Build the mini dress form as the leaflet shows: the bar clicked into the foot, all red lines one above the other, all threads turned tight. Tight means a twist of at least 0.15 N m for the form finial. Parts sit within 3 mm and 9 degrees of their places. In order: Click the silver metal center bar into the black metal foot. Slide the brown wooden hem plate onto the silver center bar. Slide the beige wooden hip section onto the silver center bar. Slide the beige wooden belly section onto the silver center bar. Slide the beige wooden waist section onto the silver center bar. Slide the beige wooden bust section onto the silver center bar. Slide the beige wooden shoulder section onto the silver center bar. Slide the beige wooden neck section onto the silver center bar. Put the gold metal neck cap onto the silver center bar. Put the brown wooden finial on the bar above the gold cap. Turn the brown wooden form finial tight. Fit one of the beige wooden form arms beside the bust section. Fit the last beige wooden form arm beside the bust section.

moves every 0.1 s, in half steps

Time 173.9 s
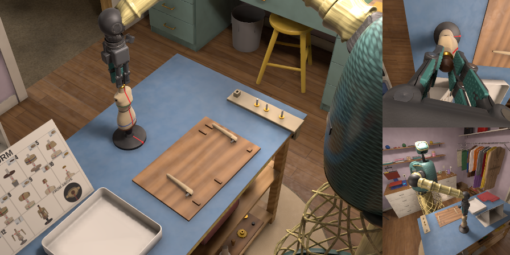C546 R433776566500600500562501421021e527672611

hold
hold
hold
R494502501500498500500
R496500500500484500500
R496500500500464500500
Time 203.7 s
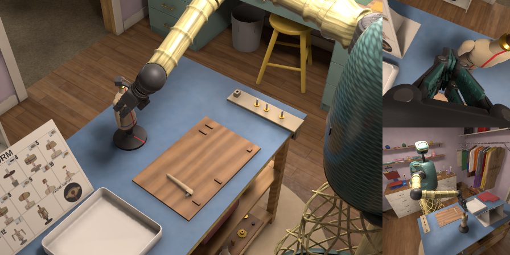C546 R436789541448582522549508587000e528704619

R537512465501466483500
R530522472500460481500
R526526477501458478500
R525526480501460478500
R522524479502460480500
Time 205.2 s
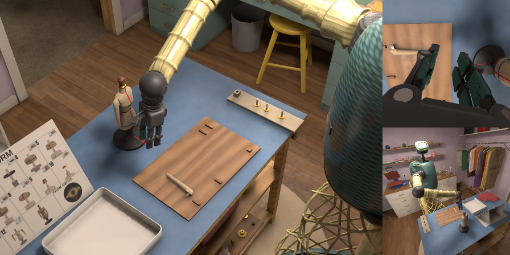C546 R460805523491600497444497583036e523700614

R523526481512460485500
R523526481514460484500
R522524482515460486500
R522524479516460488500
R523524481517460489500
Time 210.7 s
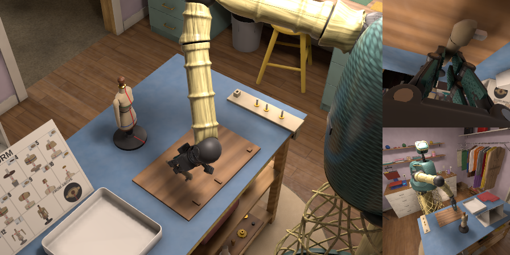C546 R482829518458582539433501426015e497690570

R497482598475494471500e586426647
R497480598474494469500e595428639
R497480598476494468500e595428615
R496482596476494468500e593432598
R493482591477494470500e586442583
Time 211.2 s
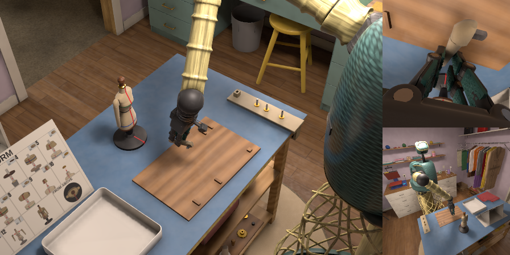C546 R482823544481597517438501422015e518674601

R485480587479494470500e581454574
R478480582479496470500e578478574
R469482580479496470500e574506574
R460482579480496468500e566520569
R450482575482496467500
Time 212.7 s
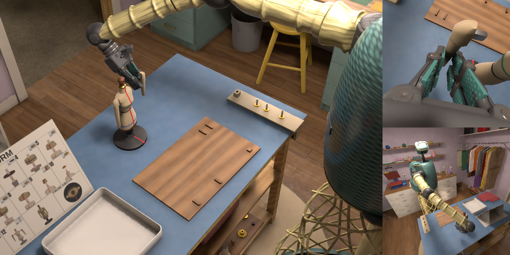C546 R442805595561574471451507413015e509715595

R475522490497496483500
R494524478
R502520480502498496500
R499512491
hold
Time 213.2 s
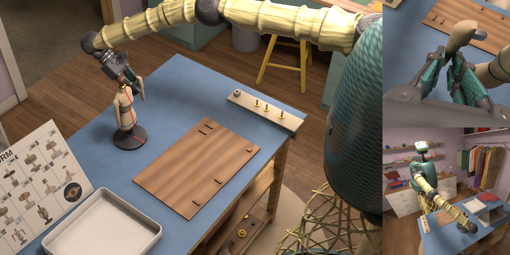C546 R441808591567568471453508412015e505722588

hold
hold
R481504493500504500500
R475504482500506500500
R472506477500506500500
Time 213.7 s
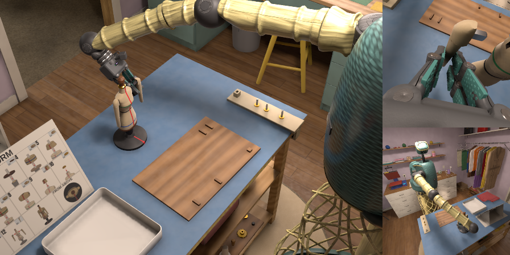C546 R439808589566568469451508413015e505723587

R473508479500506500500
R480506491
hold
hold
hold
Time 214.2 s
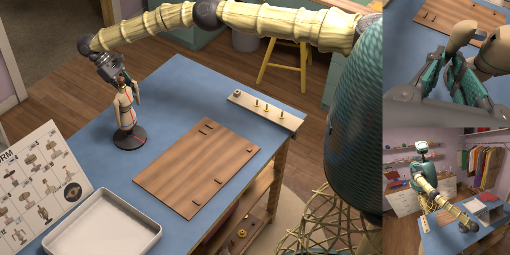C546 R437808585565568467448508415015e504725585

R486508500
R485506495
R484506493
R483506496
R483506496
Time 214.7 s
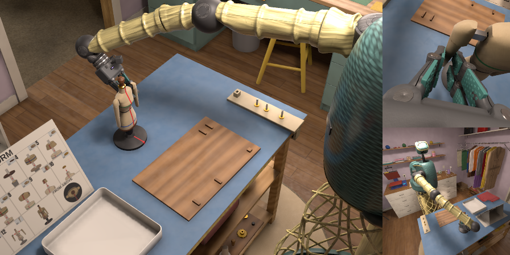C546 R436808583565568467448508415015e503726583

R485506498
hold
hold
hold
R491504508e517438546
R494504513
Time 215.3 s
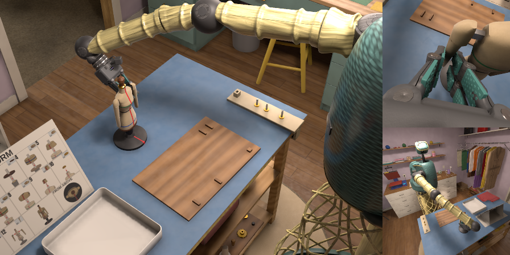C546 R436809583565569467449508414015e503725582

R497506518
R498506520
R495506515
hold
hold
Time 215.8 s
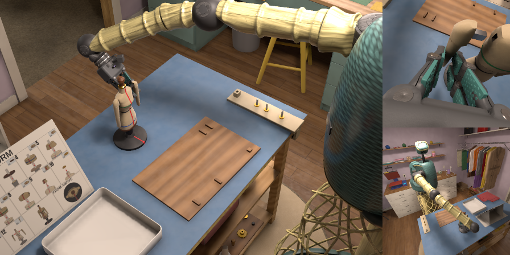C546 R437809585565568467448508415015e503724584

hold
hold
R489506497
R488508491501500497500
R485508491
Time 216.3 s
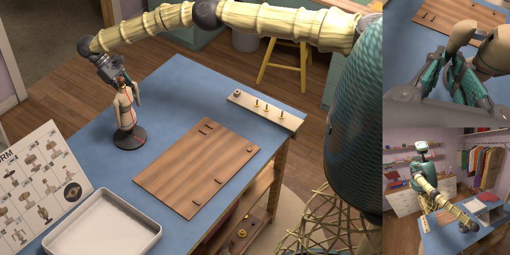C546 R437809584565568467448508415015e503724583

R484508493
R483506496
R483506496
hold
R486508497
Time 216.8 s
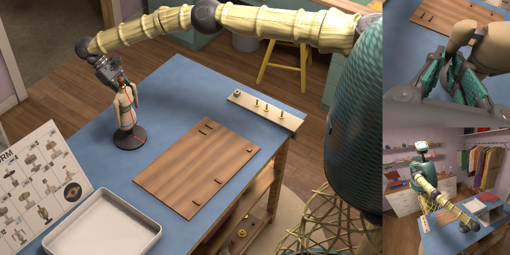C546 R436809582566568467449508415015e502726581

hold
hold
R487508501503500501500
R483508496
R482508494
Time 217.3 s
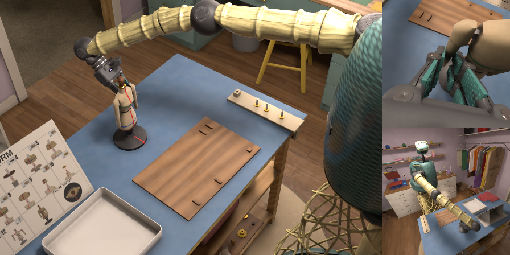C546 R435809581565568467448508415015e502726580

R484508493
hold
R487508501
hold
hold
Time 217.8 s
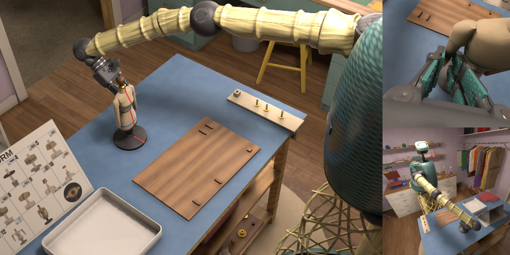C546 R435809580565568467449508415015e501727579

R488508503502502499510
R488508503502502499508
hold
hold
R482506502504500502500
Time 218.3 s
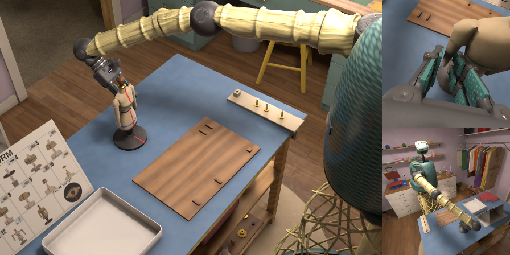C546 R435809580565568467448508415022e502727580

R478504506506500506500
R471502513509500511500
R462500519512500519500
R459494525514500522500
R461486531515500524500
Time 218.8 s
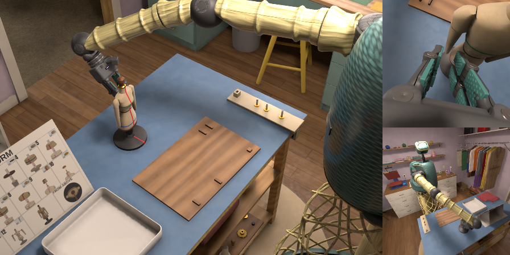C546 R429808583554580474447508415024e502720582

R460476541516500526500
R459458549517500527500
R459442549516502523536
R458430542512502516500
R460430534505500509500
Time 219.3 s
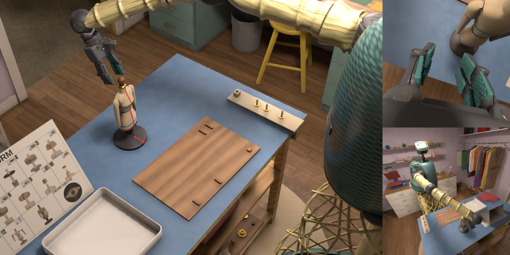C546 R420793594537591484445508417060e506704590

R462434526502500503500e519426523
R468446520
R474460516
R482478509
R486494504
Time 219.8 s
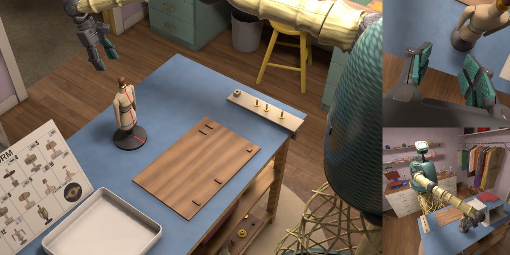C546 R415781597536592484445507417060e504701586

hold
hold
hold
hold
hold
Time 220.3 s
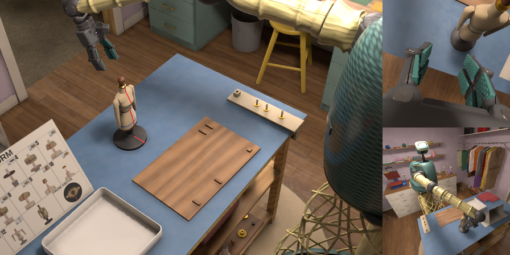C546 R415781597536592484445507417060e504701586

hold
hold
hold
hold
hold
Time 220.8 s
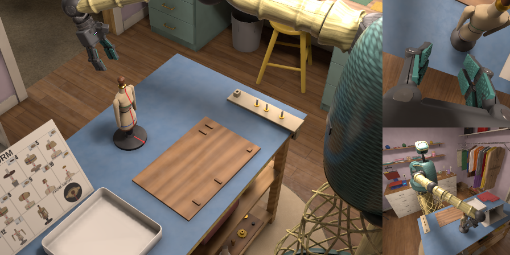C546 R415781597536592484445507417060e504701586

done
